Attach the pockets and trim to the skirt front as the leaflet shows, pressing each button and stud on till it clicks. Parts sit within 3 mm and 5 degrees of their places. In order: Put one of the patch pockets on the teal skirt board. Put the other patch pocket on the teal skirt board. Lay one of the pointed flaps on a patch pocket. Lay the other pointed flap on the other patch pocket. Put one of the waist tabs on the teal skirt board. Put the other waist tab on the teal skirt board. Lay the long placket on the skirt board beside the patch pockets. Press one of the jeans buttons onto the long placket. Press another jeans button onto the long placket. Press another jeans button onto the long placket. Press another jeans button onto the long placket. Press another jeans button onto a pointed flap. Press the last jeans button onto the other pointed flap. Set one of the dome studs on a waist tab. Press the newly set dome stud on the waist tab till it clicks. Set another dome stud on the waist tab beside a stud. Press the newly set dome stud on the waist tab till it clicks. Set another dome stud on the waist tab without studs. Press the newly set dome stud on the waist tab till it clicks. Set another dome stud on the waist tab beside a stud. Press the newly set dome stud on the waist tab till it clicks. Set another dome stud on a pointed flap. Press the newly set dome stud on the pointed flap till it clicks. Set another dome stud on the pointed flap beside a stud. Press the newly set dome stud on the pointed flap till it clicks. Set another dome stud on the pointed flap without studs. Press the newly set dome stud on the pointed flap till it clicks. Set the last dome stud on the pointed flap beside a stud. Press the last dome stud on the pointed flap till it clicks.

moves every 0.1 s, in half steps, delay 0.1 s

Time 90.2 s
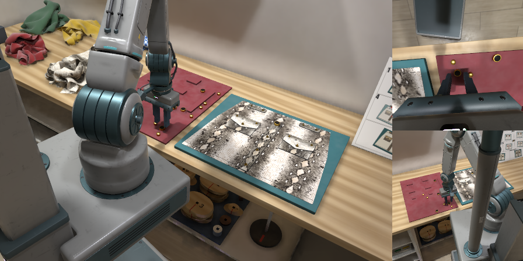C540 R475673467499600501415499553029e475530441

R500522500
hold
hold
R500500500
R500500500502500501471
hold
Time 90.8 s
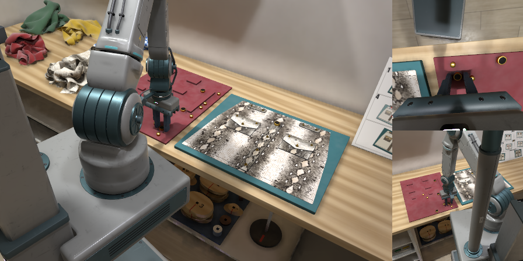C540 R475677467499600501415499553029e475533445

R500500500500500500500
hold
R500500500
hold
hold
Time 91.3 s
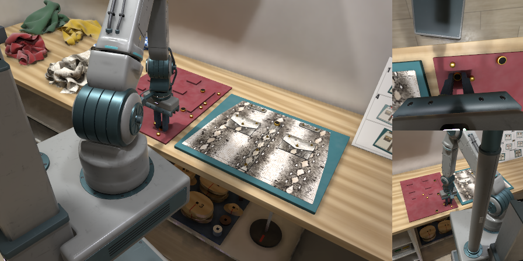C540 R475677467499600501415498553019e475533445

hold
R504476500
R514454499
R543440497
R575446494
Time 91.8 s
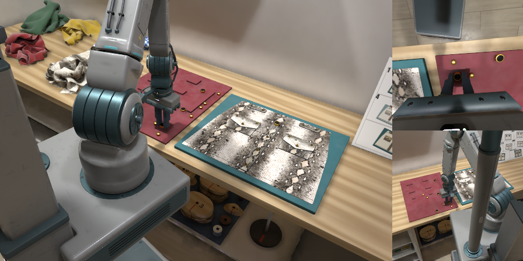C540 R476673467499600501415499553019e475530441

R601458492
R611472491
R615484491
R617492492
R617496492
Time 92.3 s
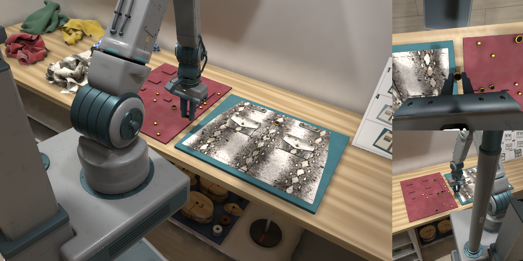C540 R500663465499600501415498553019e491525429

R615500491
R615502491
R617504492e568526474
R617506492
R615506491
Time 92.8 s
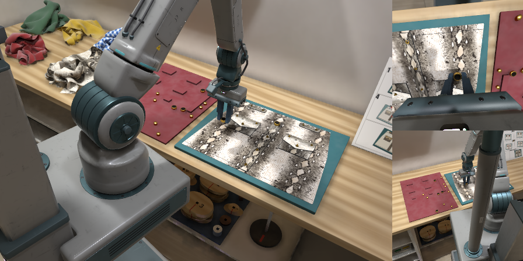C540 R530663463499600501415499553019e507530422

R612508492
R607510493
R593512493
R575512494
R550508496
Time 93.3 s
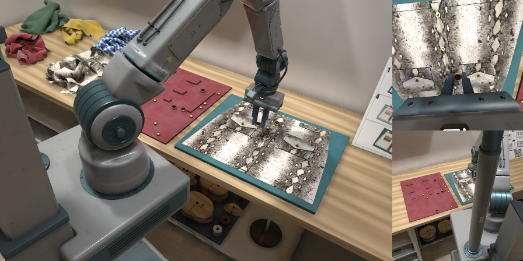C540 R557665461499600501415498553019e522539417

R531506499
R514502499
hold
hold
R500500500
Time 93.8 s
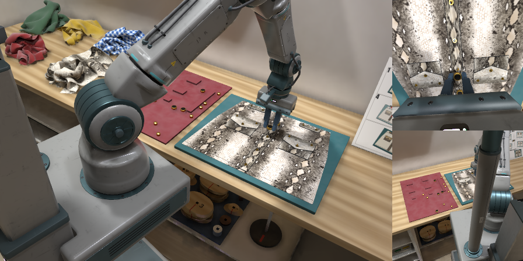C540 R565666461499600502415499553019e526542417

hold
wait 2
R498516499
R497530496
R497534496
R498526499
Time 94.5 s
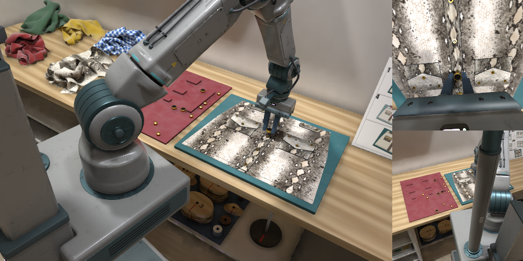C540 R565670460499600502415499553019e527544417

R498520499
R500518500
hold
R500504500
hold
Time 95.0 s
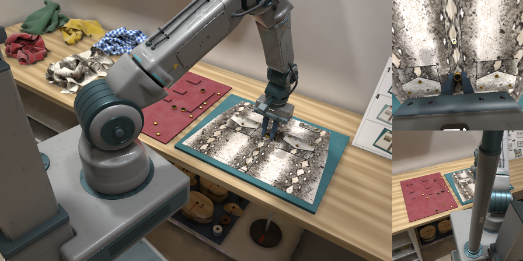C540 R564674460499600502415499553019e528547419

hold
R500504500
R500508500
R500510500
R500512500
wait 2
R500504500
R500496500
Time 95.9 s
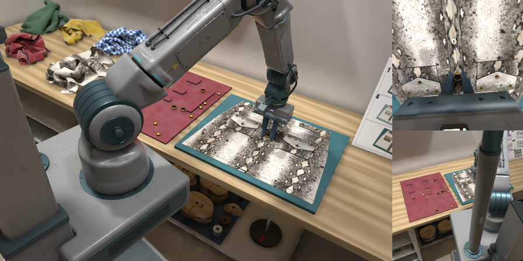C540 R564675460499600502415499553019e528547419

hold
hold
R500494500500500500510
hold
R500496500
